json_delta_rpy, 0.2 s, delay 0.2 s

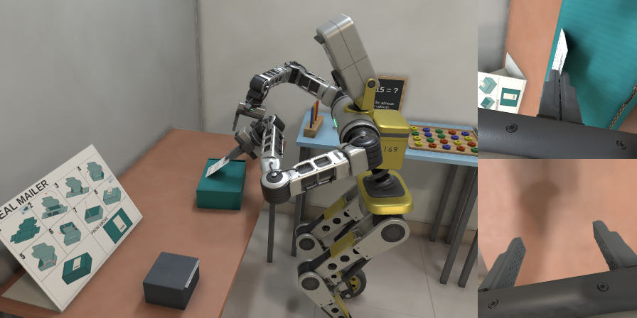R 451 -168 922, 26 0 -97, 97 1 26, 80. L 491 53 908, 77 1 -64, -64 0 -77, 0. Base. Camera 337 1300 1565, 8 -88 -47, -100 -10 0

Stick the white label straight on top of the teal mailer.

{"left": {"position": {"x": -6.3, "y": -0.4, "z": -16.9}}}
